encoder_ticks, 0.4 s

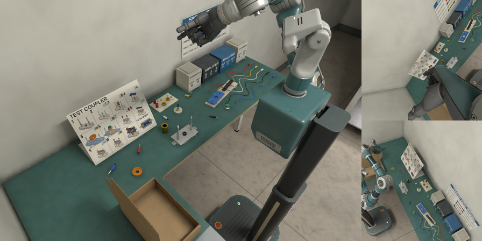R joints 143 5 -73 92 -83 87 5, 362 235 746, 44 84 -33, 56 -54 -62, 72, tips 15 -12 123, 15 106 124, 6 43 74, -10 40 66, -21 39 60. Torso joints 807. Base. Camera -156 728 1113, 50 -48 -72, -69 -72 0
3677,2102,1216,3097,1105,3037,2101,72,15,-12,123,15,106,124,6,43,74,-10,40,66,-21,39,60,807,0,0,2048

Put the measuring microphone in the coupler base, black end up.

3504,2161,1261,3142,1189,2828,2291,72,15,-12,123,16,106,124,6,43,74,-10,40,66,-21,39,60,806,0,0,2048
